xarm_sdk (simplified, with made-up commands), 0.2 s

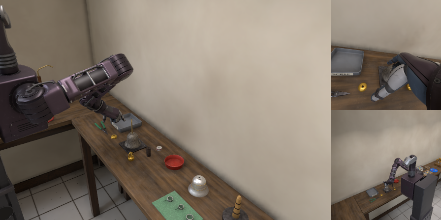R 449 14 133, 22 28 -93, 79 -61 0, 61, tips 13 -11 103, 13 89 104, 6 37 62, -8 34 55, -18 33 50. Base. Camera -146 -967 768, 62 64 -46, 72 -69 1
arm.set_servo_cartesian([449.2, 13.7, 133.1, 179.8, -20.9, 52.7])
arm.set_gripper_position(645)
arm.move_thumb(12.8, -10.9, 102.9)
arm.move_index(12.7, 88.8, 103.9)
arm.move_middle(5.6, 36.8, 62.4)
arm.move_ring(-8.0, 33.8, 55.0)
arm.move_little(-18.0, 32.6, 50.1)
base.move(0.0, 0.0, 0.0)

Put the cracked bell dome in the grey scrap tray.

arm.set_servo_cartesian([451.0, -16.2, 169.8, 179.8, -20.9, 50.2])
arm.set_gripper_position(646)
arm.move_index(13.4, 89.4, 103.2)
arm.move_middle(5.6, 36.8, 62.5)
arm.move_ring(-8.0, 33.7, 54.5)
arm.move_little(-17.5, 32.6, 49.5)
